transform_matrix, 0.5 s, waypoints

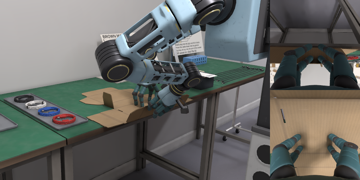R 477 -40 17, -2 0 -100, 2 100 0, 70, tips 18 -44 131, 19 43 131, -19 44 131, -19 -43 131. L 326 73 41, 64 0 -77, 1 100 0, 14, tips 18 15 131, 19 -15 131, -19 -12 131, -19 16 131. Base. Camera -353 907 426, 66 -70 -27, -72 -69 3
right matrix: -1.000 0.017 -0.019 0.477 0.018 1.000 -0.002 -0.040 0.019 -0.003 -1.000 0.017; gripper: 0.070; thumb: 0.018 -0.044 0.131; index: 0.019 0.043 0.131; middle: -0.019 0.044 0.131; ring: -0.019 -0.043 0.131
left matrix: -0.766 0.006 0.643 0.326 0.004 1.000 -0.004 0.073 -0.643 -0.001 -0.766 0.041; gripper: 0.014; thumb: 0.018 0.015 0.131; index: 0.019 -0.015 0.131; middle: -0.019 -0.012 0.131; ring: -0.019 0.016 0.131
base: 0.000 0.000 0.000

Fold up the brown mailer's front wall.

right matrix: -0.999 0.010 -0.036 0.476 0.010 1.000 0.001 -0.042 0.036 0.000 -0.999 0.008; gripper: 0.071; middle: -0.019 0.044 0.132; ring: -0.019 -0.043 0.132
left matrix: -0.903 0.007 0.429 0.387 0.006 1.000 -0.004 0.072 -0.429 -0.001 -0.903 0.046; middle: -0.019 -0.019 0.132; ring: -0.019 0.015 0.131
